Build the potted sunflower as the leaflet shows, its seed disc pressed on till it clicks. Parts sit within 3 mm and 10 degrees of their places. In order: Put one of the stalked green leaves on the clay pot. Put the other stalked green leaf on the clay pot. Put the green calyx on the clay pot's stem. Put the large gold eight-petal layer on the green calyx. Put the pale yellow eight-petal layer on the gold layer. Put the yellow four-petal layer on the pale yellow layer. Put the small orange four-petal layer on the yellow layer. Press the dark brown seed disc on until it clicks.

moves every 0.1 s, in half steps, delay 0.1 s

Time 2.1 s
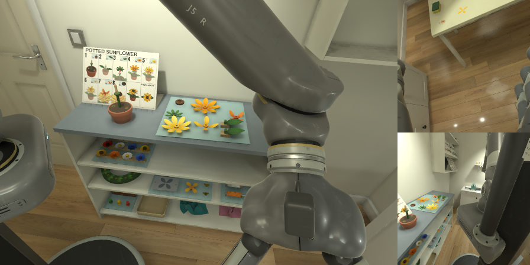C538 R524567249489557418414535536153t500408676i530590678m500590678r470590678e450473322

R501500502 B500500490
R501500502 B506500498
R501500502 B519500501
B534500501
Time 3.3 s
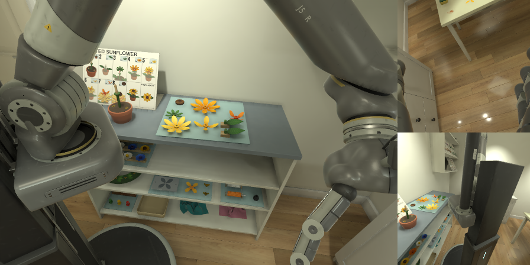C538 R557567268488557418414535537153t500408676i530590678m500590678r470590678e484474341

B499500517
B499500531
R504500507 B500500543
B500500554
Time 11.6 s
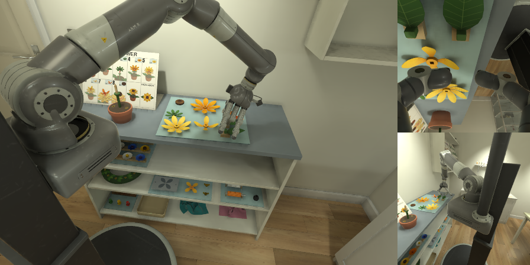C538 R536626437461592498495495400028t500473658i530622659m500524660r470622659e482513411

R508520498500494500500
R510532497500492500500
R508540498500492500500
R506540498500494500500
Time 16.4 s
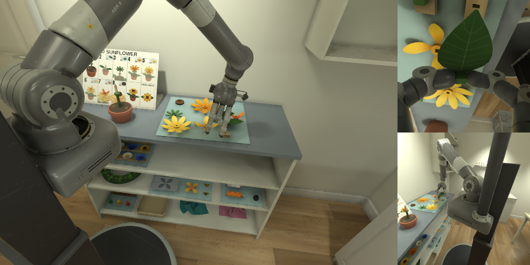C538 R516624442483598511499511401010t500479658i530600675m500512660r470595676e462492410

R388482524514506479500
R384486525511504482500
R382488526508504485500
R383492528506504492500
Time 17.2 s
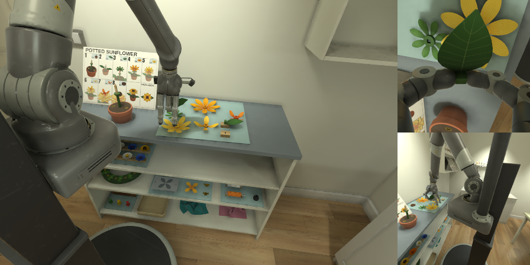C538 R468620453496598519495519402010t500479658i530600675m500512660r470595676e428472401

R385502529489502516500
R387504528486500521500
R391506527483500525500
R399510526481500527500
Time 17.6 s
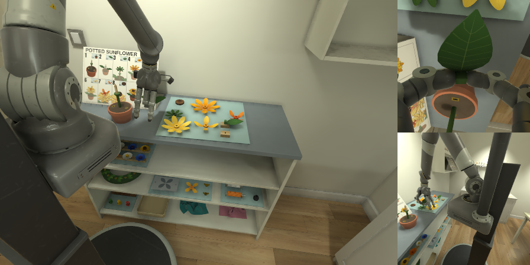C538 R442621459482598508492507401010t500479658i530600675m500512660r470595676e419475405

R409512523482498529500
R424510518485498526500
R439510513488500521500
R455508510492500515500
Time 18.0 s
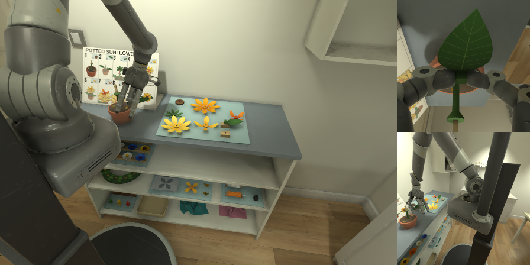C538 R424623463465594496492493401010t500479658i530600675m500512660r470595676e417481413

R468508506
R484504503
hold
R500500500
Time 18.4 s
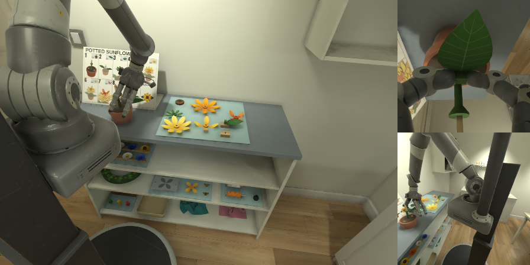C538 R420624464462592495492492401010t500479658i530600675m500512660r470595676e416483414

R500500500
hold
R496502499
R494506500
R492510501499498503500
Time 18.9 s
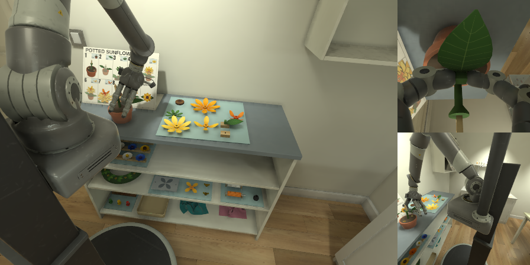C538 R419625464462592495492492401010t500479658i530600675m500512660r470595676e416483414

R490510501
R494510500
R497508499
R500508500
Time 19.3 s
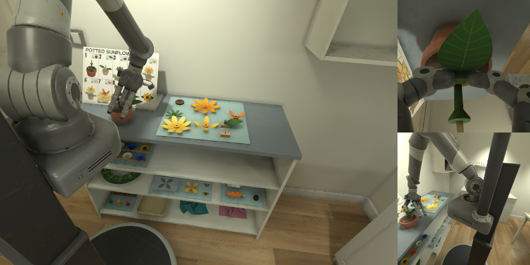C538 R417627464461592494493491401010t500479658i530600675m500512660r470595676e416484416

R501510502
R500512500
R499510498
R500510500
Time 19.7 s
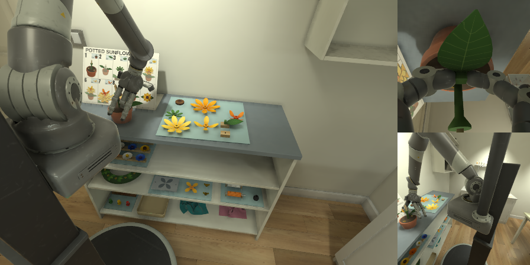C538 R417629464461592494493491401010t500479658i530600675m500512660r470595676e416486417

R500510500
R500510500
R500508500
R500506500
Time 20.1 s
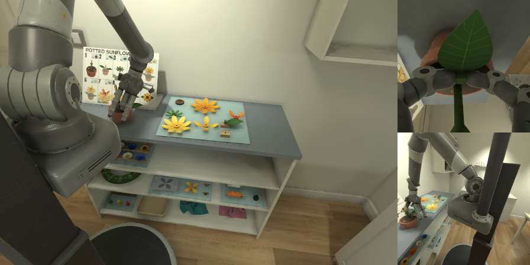C538 R417632464461592494493491401010t500479658i530600675m500512660r470595676e416487418

hold
hold
Rt500503499i500499500m500495497
R502500499t500501500i500499500m500499500
Rt500499500i500501500m500501500
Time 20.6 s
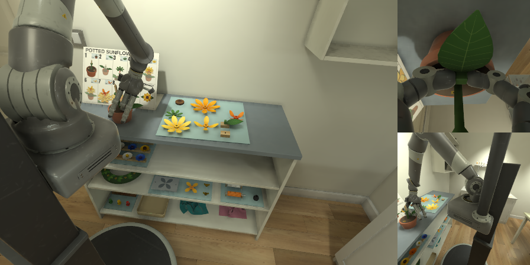C538 R417632464461592495493491401010t500479657i530599675m500512660r470595676e416487418

R500498500t500497500i500501500m500502500
R500488500t500496500m500503500
R504476499t500494500i500504498m500508500r500505497
R520468496i500513492m500509500r500517491
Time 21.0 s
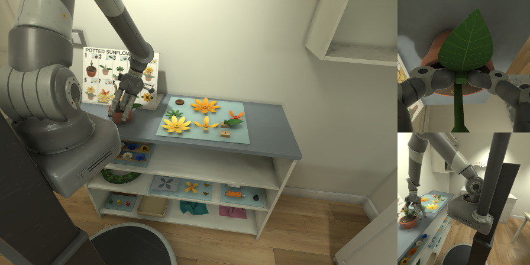C538 R418630464461592495493491401016t500476658i530600675m500515660r470595676e416486417

R541468495501500497500t500499500i500518488m500505500r500519489
R569476492506502492500t500500501i500515489m500504500r500516490
R591482489509502489500t500501500i500512490r500510492
R604488489515502482500i500508493r500510492
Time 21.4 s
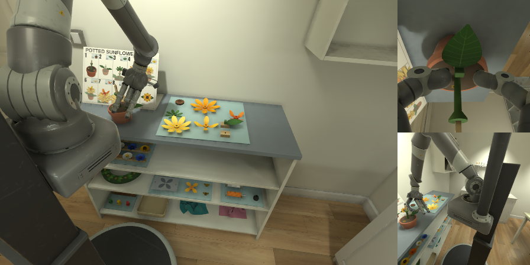C538 R432624462466594499492496400027t500473658i530618662m500523660r470616664e420481413

R611492491519502475500i500506495r500508493
R610496487519504473500r500506495
R610498489519504473500
R613500491517504475500
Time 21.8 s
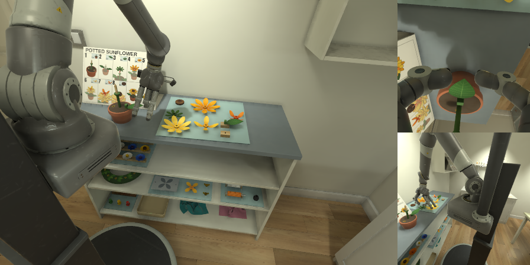C538 R454623461482598512490510401027t500474658i530625657m500524660r470624658e426477408

R613502491515502480500
R613504491510502484500
R613506493507502489500
R612508495503500495500
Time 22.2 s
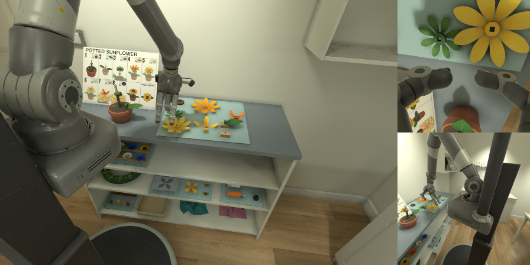C538 R479623459495598521491521403027t500474658i530625657m500524660r470625657e436478408

R613508493497500499500
R614510494495500504500
R614512494492500509500
R614516494488498514500
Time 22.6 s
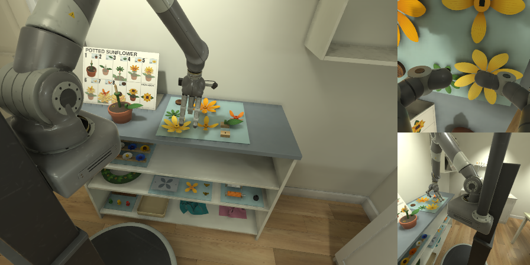C538 R504625458493598519491518402027t500474658i530625657m500524660r470625657e450488414

R610516496485498518500
R597516496483498520500
R583516496483498520500
R570518496485498520500
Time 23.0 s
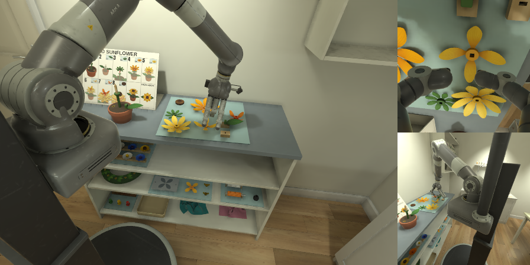C538 R527629456479598506491504400027t500474658i530625657m500524660r470625657e469509419

R559516500489498516500
R544514500493498511500
R532510500
R517506501
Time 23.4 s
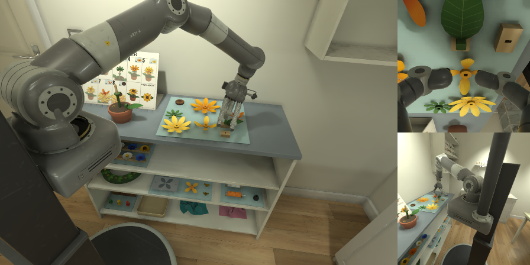C538 R540632456469595497493495400027t500474658i530625657m500524660r470625657e481524418

hold
hold
hold
hold
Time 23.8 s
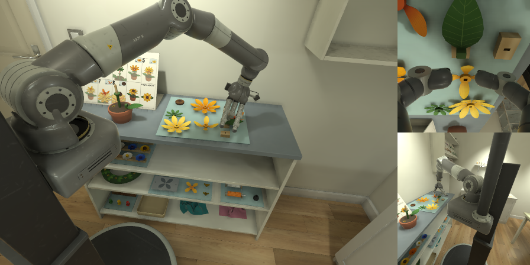C538 R540633456469595498493495400027t500474658i530625657m500524660r470625657e482525417

R500508500
R500518500
R500526500500502500500
R498530501
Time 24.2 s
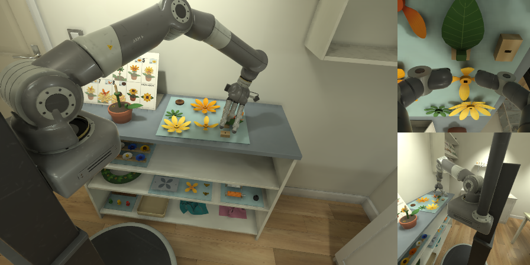C538 R540636456469595498492495400027t500474658i530625657m500524660r470625657e482527418

R498532501
R500528500
R501522497
R500516500m500499499
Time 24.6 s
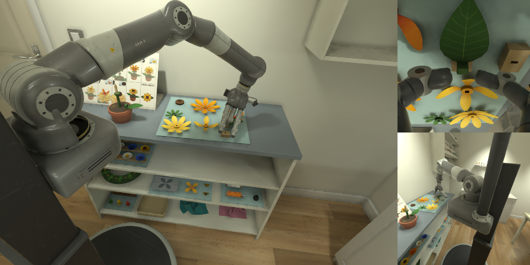C538 R540642456469595498492495400027t500474658i530625657m500524660r470625657e483531418

R500508500t500502499i500499501m500496498r500499501
R500504500t500503500i500500499m500498500r500500499
R500502500t500502499i500499500m500497499r500499500
Rt500503499i500496503m500495498r500496503
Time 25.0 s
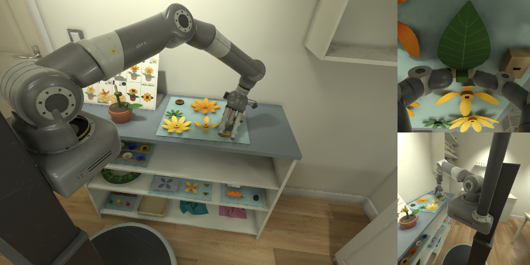C538 R540643456469595498492495400023t500475657i530623658m500521660r470623658e484532418

Rt500499500i500503497m500499500r500501499
Rt500501500i500504497m500497499r500499502
Rt500504501i500507493m500497502r500503498
Ri500506495
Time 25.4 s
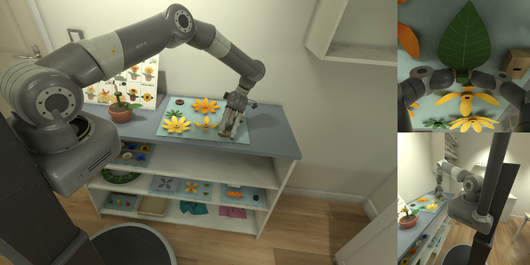C538 R540644456469595498492495400019t500476657i530620661m500518659r470623658e484532418

Rt500505500m500497501
Rt500504500m500495500
Rt500499500m500499499
Rt500501499i500498502m500496498r500498501
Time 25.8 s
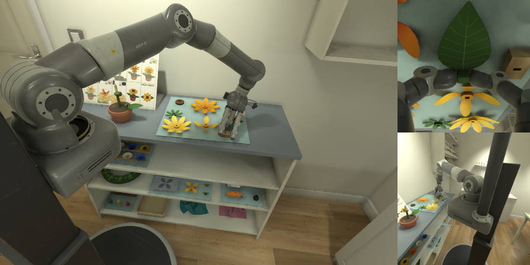C538 R540644456469595498492495400012t500480658i530625657m500515660r470625657e484532418

Rt500503498i500494505m500493496r500494505
Rt500505497i500492507m500492496r500493506
Ri500492506r500492506
R500496500t500506498i500492506m500492497r500492506
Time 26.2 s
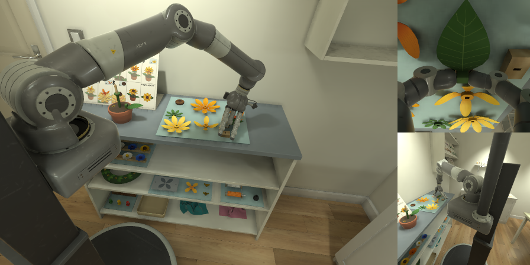C538 R540644456469595498492495400011t500480657i530619662m500514659r470619662e484532418

R500492500t500505498i500492506r500492506
R500486500i500492505r500492505
R500482500i500492505m500492496r500492505
R500476500i500493505r500492505
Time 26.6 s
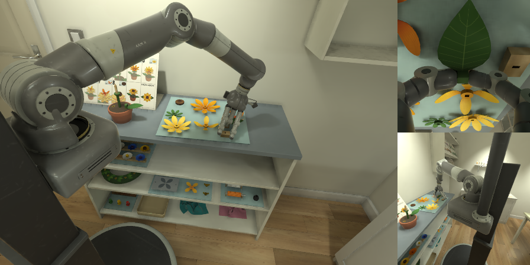C538 R540641456469595498492495400010t500481657i530609669m500514660r470609669e483530418

R500472500498500501500i500492505r500492505
R500470500i500495503r500492505
R500468500i500501499r500494503
R497470499i500501499r500497501
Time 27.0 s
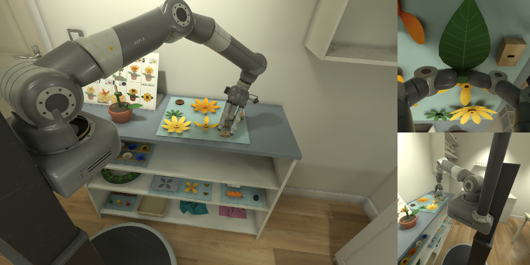C538 R540635456469595497492495400010t500481657i530601674m500514660r470600675e482526418

R497476499i500499500
Rr500498501
R501496502i500496502r500497501
hold
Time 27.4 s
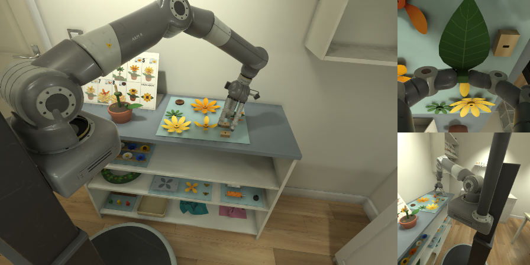C538 R540631456469595497492495400010t500481657i530601674m500514660r470597676e481524418

R500500500i500496502
R497500499
R487496504502496499500
R471490509506492498500
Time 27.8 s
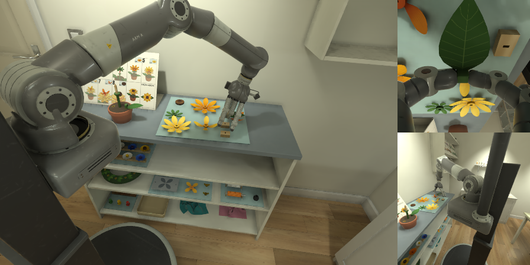C538 R540631456469595497492495400010t500481657i530597676m500514660r470594676e481523418

R454482513509488495500
R440472515513482494500
R425464520516474493500
R417460523520466489500
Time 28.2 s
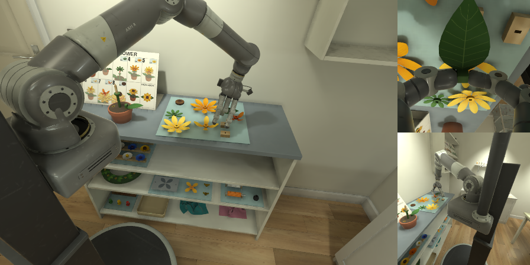C538 R529626459473596502504503400010t500481657i530597676m500514660r470594676e470508418

R411458523523458486500
R411456523524454484500
R411456523523450480500
R409458523520446479500
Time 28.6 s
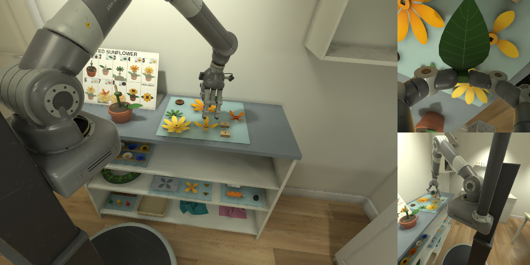C538 R507616465483598514543520412010t500481657i530597676m500514660r470594676e455488411

R409460523518446479500
R409464523516446478500
R409466523514446479500
R405468525510446478500
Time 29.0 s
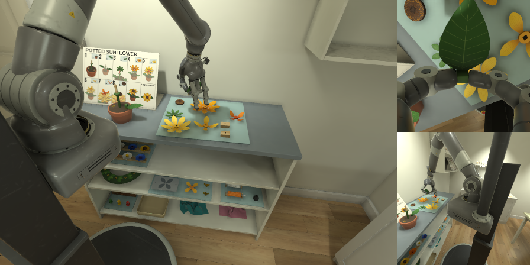C538 R489609470492597521575520437010t500481657i530597676m500514660r470594676e442475401

R405470525507446477500
R405474525507446477500
R406476522503446478500
R404476523501446477500
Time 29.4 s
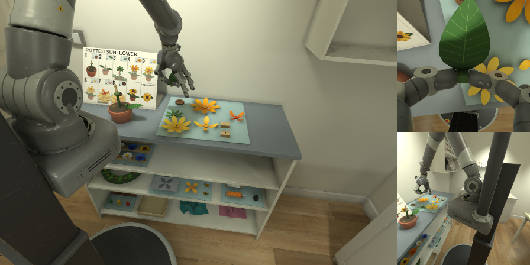C538 R465602476501597525598505480010t500481657i530597676m500514660r470594676e431468394

R404478523499446477500
R401480520497446478500
R402482517495446478500
R402484515491446480500
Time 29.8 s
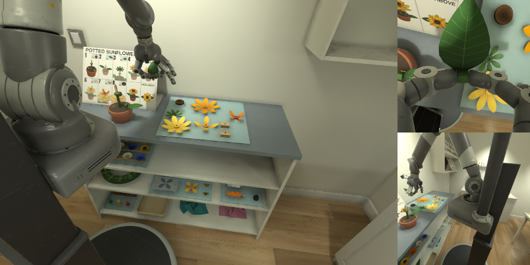C538 R447598480506596526598489517010t500481657i530597676m500514660r470594676e420466390

R399488512489446480500
R400494509487446481500
R401500505486444483500
R401508501484444484500
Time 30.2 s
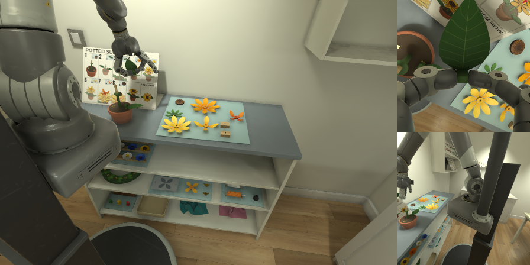C538 R424595482511597521579478557010t500481657i530597676m500514660r470594676e412467391

R405522491482446485500
R408538484481448487500
R427556475482450491500
R445570467483456493500
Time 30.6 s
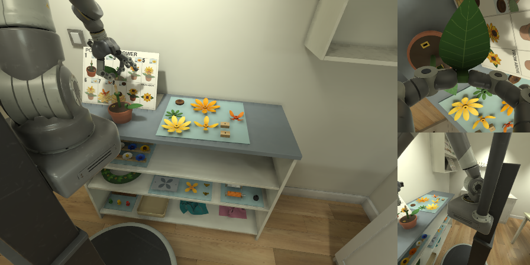C538 R404602480515598514546481587010t500481657i530597676m500514660r470594676e405471397

R471576461484464495500
R490578463487470498500
R507568468491478499500
R515552474494484500500
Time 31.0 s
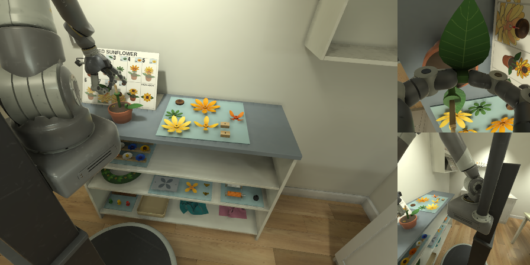C538 R398619472516599507521490597010t500481657i530597676m500514660r470594676e402477404

R517534480496492501500
R517524486498498501500
R510512492
R504502499500500500500
